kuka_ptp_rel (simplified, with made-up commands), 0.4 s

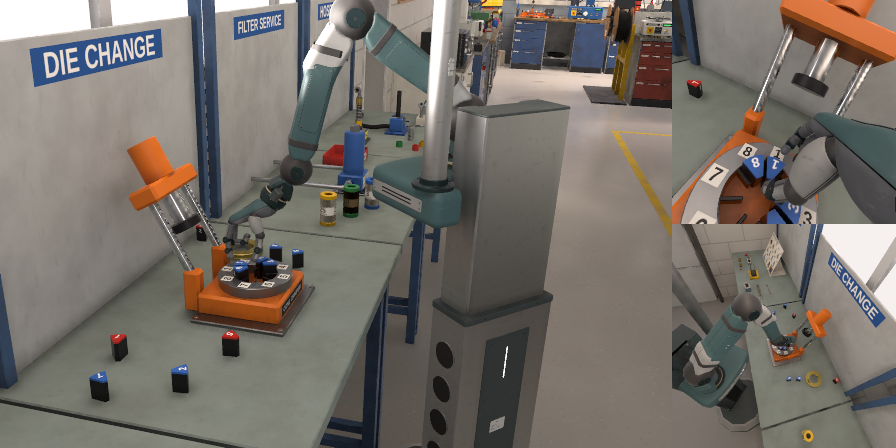R joints -66 44 122 -24 32, 240 476 123, -26 20 -94, 76 65 -7, 28, tips 15 17 124, 15 77 125, 6 44 74. Torso joints 818. Base. Camera -1109 1047 754, 80 -49 -35, -51 -86 3

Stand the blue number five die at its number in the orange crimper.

PTP_REL {A1 4.96, A2 -3.43, A3 -0.35, A4 16.26, A5 22.64}
GRIP(28.7)
